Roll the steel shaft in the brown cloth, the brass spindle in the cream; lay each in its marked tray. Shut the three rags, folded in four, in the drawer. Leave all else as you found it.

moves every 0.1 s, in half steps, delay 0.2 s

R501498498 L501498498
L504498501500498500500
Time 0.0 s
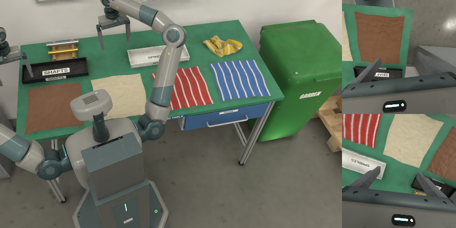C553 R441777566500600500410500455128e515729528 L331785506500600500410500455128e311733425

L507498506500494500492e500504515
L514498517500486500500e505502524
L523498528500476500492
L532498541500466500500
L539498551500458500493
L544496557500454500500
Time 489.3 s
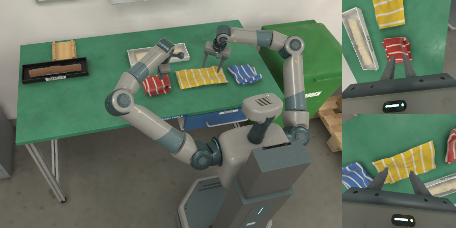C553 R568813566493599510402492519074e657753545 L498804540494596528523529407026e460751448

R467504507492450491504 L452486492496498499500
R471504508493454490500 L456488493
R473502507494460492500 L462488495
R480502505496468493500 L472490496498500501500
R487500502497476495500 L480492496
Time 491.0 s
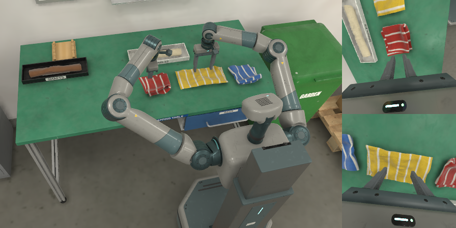C553 R559819568500600501403500477083e642761547 L486801539494597525523526406026e457755445

R501560496
R501548496
R502534499
R502524499
hold
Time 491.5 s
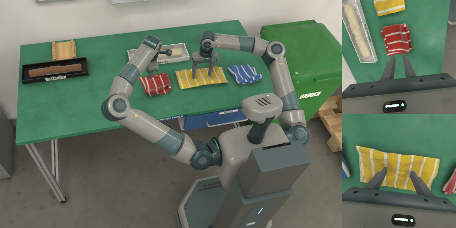C553 R559832567500600501402501479083e643767550 L486801539494597525523526406026e457755445

hold
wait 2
R502500499
R502502499
R502504499
R502508499
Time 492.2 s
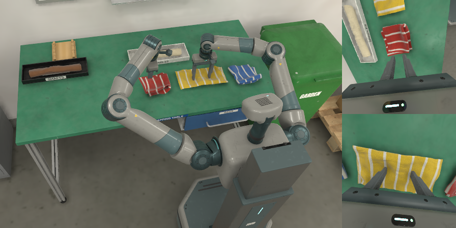C553 R559834567500600501402501479083e643768551 L486801539494597525523526406026e457755445

R502508499
R502510499
hold
hold
R501508498500500500493
R499508498
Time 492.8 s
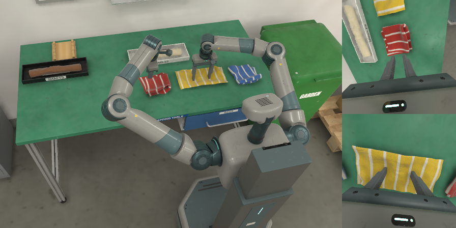C553 R559835567500600501402500479083e643769551 L486801538494597525523526406026e457755445

R494508498500500500493
R492508498
R490506497500500500493
R489506495
R489506495500500500493
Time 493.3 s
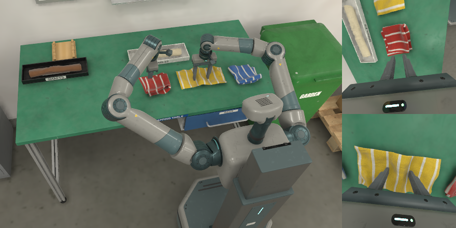C553 R559835567500600501402500479069e643769551 L486801538494597525523526406026e457755446

R489508495
R489506495500500500493
R489506495
R489506495500500500493
R489508495
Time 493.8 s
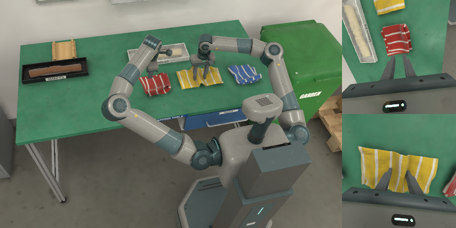C553 R557835567500600501402500479048e640769550 L486801538494597525523526406026e457755446

R491508495500500500493
R491508495
R491506495
hold
R495506496
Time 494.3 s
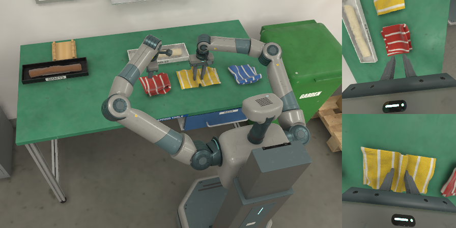C553 R555835566500600501402500479034e638769550 L486801538494597525523526406026e457755446

hold
hold
hold
R501496498500500500497
R501488498500500500490
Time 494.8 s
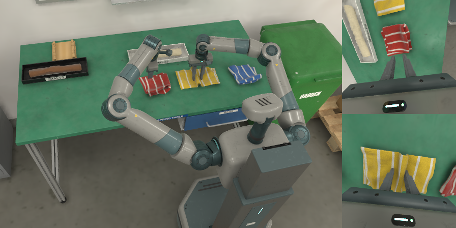C553 R554835566500600501402500479034e637769550 L486801538494597525523526406026e457755446

R501480498500500500490
R501478496500500500490
R503482497
R502492499500500500493
R502498501500500500493
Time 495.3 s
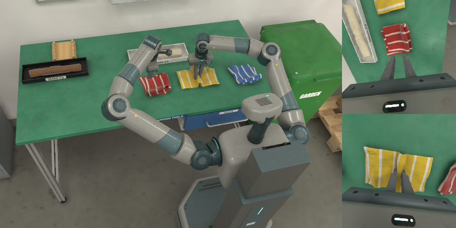C553 R553833566500600501402500479014e637768549 L486801539494597525523526406026e457755445

hold
R502502499
R502502499
hold
hold
